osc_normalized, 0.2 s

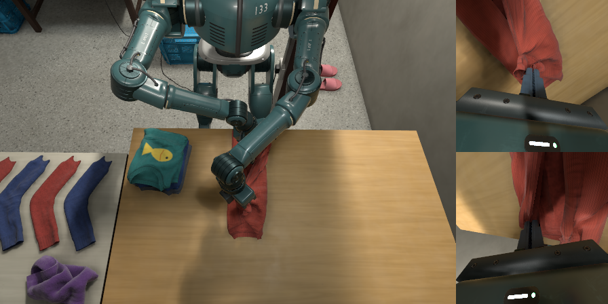R 380 92 29, -1 47 -88, -3 -88 -47, 3. L 595 13 62, 9 22 -97, 73 64 22, 2. Base. Camera 817 -41 859, -43 2 -90, 0 100 2

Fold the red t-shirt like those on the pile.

[0.000, 0.000, 0.000, 0.000, 0.000, 0.000, 0.95, 0.029, -0.008, -0.032, 0.061, 0.002, -0.139, 0.94, 0.000, 0.000, 0.000]
